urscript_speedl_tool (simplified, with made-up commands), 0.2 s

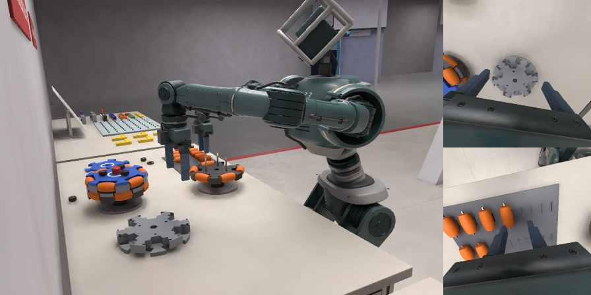R -94 413 1546, 0 100 -1, 46 -1 -89, 42. L -132 305 942, -1 100 1, 45 1 -90, 110. Base. Camera 480, -1 26 97, 100 4 0

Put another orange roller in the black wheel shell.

right: speedl(in_tool([0.042, -0.072, 0.054, 0.02, 0.02, 0.11]), a=5)
right: rq_move(159)
left: speedl(in_tool([0.000, 0.000, 0.000, 0.00, 0.00, 0.00]), a=5)
left: rq_move(0)
set_base([0.000, 0.000, 0.00])
